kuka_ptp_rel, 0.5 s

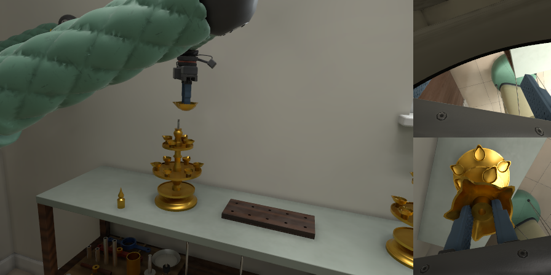R joints 124 32 -109 100 -63 85 86, 749 -73 378, 0 0 -100, -41 -91 0, 27. L joints 125 80 -95 115 -71 114 -142, 561 522 430, 0 0 -100, 0 -100 0, 110. Torso joints 609. Base. Camera 150 -852 500, 65 72 -24, 75 -66 6

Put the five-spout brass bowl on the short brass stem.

R: PTP_REL {A1 -1.23, A2 -0.36, A3 0.18, A4 2.39, A5 -1.03, A6 -1.62, A7 0.19}
R: GRIP(0.0)
L: PTP_REL {A1 0.02, A2 0.03, A3 0.02, A4 0.07, A5 0.01, A6 0.01, A7 0.04}
